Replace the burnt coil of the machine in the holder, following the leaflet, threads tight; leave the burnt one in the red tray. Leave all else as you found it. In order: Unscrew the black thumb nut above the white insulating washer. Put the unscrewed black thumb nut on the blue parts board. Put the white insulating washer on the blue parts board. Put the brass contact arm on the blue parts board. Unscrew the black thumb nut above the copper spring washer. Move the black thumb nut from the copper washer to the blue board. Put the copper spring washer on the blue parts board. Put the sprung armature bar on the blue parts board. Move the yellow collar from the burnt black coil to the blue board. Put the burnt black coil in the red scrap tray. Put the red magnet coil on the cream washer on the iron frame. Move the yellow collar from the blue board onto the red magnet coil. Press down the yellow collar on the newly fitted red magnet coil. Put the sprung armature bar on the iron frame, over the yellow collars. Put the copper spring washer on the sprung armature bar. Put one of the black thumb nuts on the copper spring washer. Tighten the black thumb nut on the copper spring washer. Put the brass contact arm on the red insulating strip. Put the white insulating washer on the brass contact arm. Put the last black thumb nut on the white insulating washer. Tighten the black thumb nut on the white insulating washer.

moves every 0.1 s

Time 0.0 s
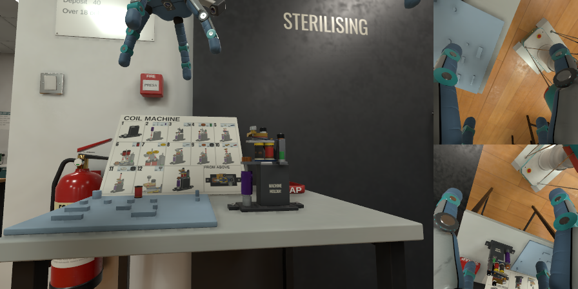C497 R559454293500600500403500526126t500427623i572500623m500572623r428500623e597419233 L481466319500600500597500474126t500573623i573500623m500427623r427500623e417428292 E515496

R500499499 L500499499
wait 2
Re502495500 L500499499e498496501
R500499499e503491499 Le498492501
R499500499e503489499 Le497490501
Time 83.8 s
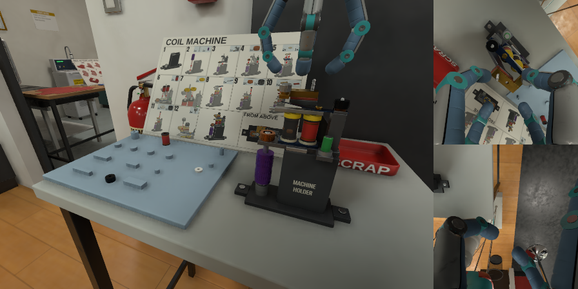C525 R590494277500600500542500409027t500480611i594500610m500520611r406500610e625436214 L528506317500600500462499407054t500535623i533500623m500467623r467500623e457462317 E522524

hold
hold
hold
L500499499500501500500
hold
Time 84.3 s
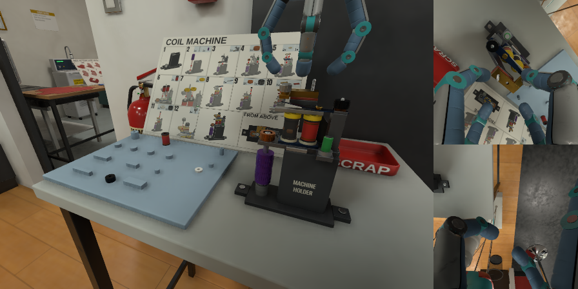C525 R590494277500600500542500409027t500480611i594500610m500520611r406500610e625436214 L528506317500600500461500408055t500534623i534500623m500466623r466500623e457462317 E522524

L500500499
L499501499
L499503499
L500504500
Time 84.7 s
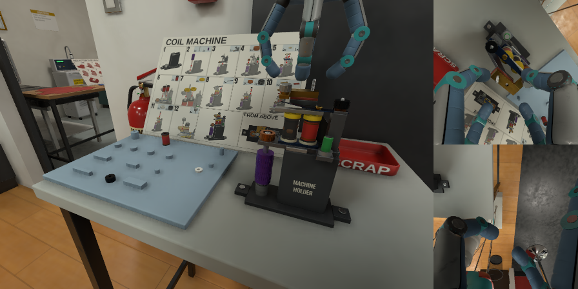C525 R590494277500600500542500409027t500480611i594500610m500520611r406500610e625436214 L528507317500600500461500408055t500534623i534500623m500466623r466500623e457463317 E522524

L500504499
L500504499
L499504499
L499504499
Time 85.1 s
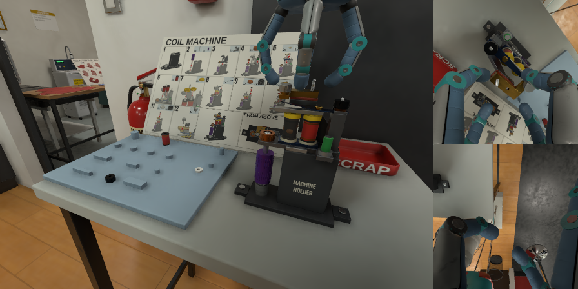C525 R590494277500600500542500409027t500480611i594500610m500520611r406500610e625436214 L528510317500600500461500408055t500534623i534500623m500466623r466500623e457464317 E522524

L500504499
L500504499
L500504499
L499503499
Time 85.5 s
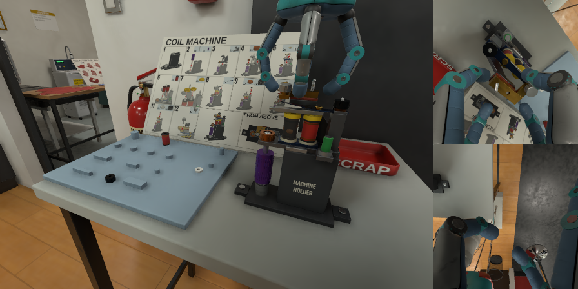C525 R590494277500600500542500409027t500480611i594500610m500520611r406500610e625436214 L528512317500600500461500408055t500534623i534500623m500466623r466500623e457465317 E522524

L499503499
L500503499
L500501499
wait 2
Lt500492500i492500500m500508500r508500500
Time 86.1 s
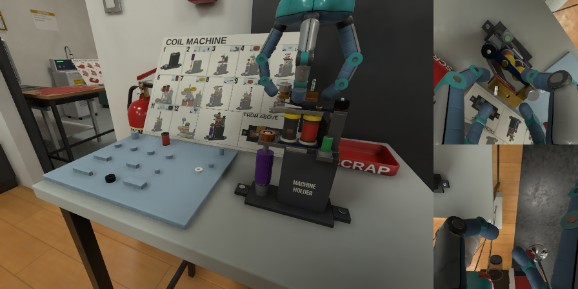C525 R590494277500600500542500409027t500480611i594500610m500520611r406500610e625436214 L528513317500600500461500408055t500534623i534500623m500466623r466500623e456466317 E522524

Lt500489500i489500500m500512500r511500500
Lt500488500i488500500r511500500
Lt500488500i491500500m500512500r512500500
Lt500488500i501500499m500512500r499500499
